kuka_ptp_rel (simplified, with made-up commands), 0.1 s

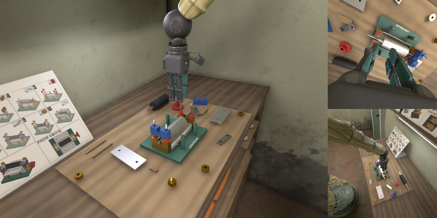R joints 143 16 6 104 -25 -41 17, 741 -289 171, 1 0 -100, 5 100 0, 30. Torso joints 608. Base. Camera 519 302 464, 38 -79 -48, -91 -40 -5

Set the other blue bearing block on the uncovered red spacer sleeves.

PTP_REL {A1 0.17, A2 1.68, A3 -1.09, A4 -0.09, A5 -1.12, A6 0.14, A7 -2.39}
GRIP(32.7)
